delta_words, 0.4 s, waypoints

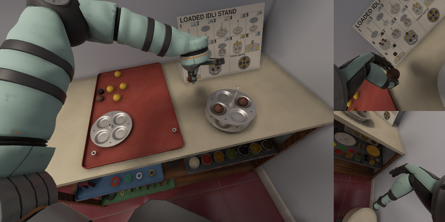R 454 434 -44, -9 100 -4, 38 7 92, 81, tips 13 -10 103, 18 89 104, 3 90 105. L 75 375 453, 9 100 2, 9 1 -100, 29, tips 12 -18 104, 20 -59 106, 5 -60 105. Base. Head 22 41. Camera 506, -6 79 61, 100 8 0

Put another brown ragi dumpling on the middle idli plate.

R right 0 L right 95 up 4 near 48 cw 16 close 15t500494499i499503499m500503499 B500500500
